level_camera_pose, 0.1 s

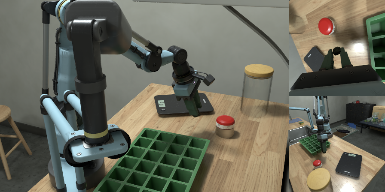R 154 490 936, 31 93 18, -44 31 -84, 25. Camera 591, -1 43 91, 100 3 0
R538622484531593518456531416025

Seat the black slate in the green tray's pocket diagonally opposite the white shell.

R538622470520598508457516411000
